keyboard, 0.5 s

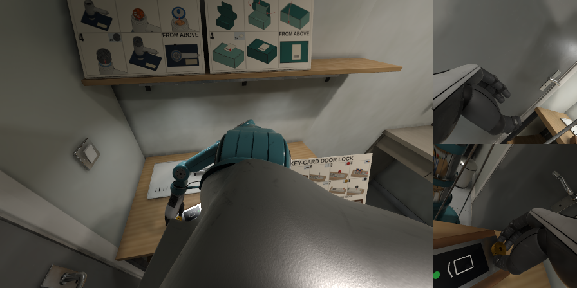R -164 645 264, 1 100 1, -46 1 -89, 17, tips 14 31 123, 24 64 125, 7 62 124. L -158 606 -320, -10 18 98, 99 1 10, 38, tips 15 -20 124, 21 -74 125, 4 -74 125. Base. Head -76 40. Camera 1556, 0 65 76, 100 0 0

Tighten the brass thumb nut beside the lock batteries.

R> d1 s1 e48 x15
